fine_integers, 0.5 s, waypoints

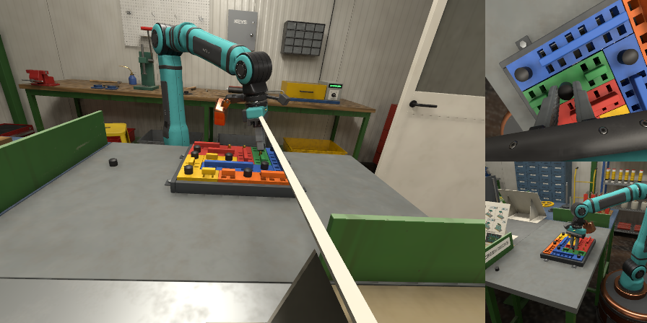R 542 175 74, 12 16 -98, 80 -60 0, 21. Camera 1130 -166 303, -83 40 -39, 40 91 7
54187,17479,7412,-27119,-13654,-2837,2096

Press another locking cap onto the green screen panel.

54166,17464,4913,-27123,-13655,-2850,0
